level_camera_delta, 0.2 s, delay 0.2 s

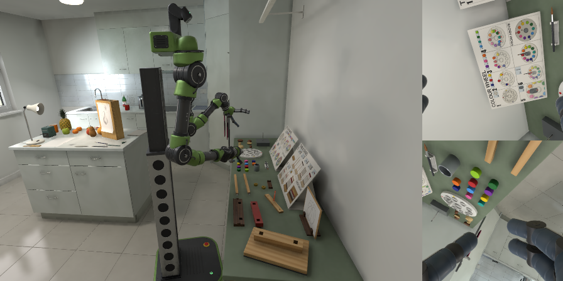R 147 618 1476, 12 61 78, -84 48 -25, 30, tips 0 -24 146, 12 23 147, -12 23 147. L 226 409 1733, 86 51 -1, -46 80 39, 126, tips 0 75 145, 12 -74 147, -12 -74 147. Base. Camera 1618, -1 32 95, 100 3 0

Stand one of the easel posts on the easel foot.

R504529503490510507499t500500500i500500500m500500500 L501497499502503499500 B500500500
